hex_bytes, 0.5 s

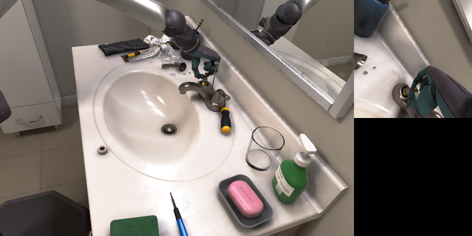R 135 502 763, 17 97 -20, 88 -5 48, 0, tips 18 35 108, 19 55 109, 7 45 63, -10 43 56, -21 41 51. Camera 1390, 4 67 74, 100 -6 0

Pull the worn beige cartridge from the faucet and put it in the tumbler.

7FE8107FB7F8813804FFF800800800800800800800800800800800800800800800
